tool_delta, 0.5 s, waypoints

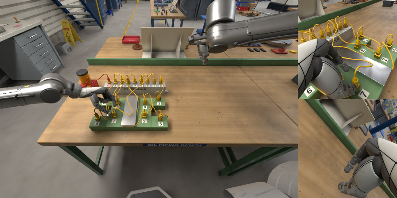R 265 282 532, 31 95 -1, 3 0 100, 12, tips 15 30 134, 16 70 135, 7 47 80, -11 43 71. L -186 435 360, 45 85 -28, -58 4 -81, 18, tips 15 -28 134, 16 -76 134, 7 -48 73, -11 -46 66. Base. Head -9 46. Camera 534, 0 72 69, 100 0 0

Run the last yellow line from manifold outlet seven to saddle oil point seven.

R500500500500500500501t500500500i500501500m500500500r500500499 L491513408500483481495t500498500i500505502m500501505r500502505 B500500500
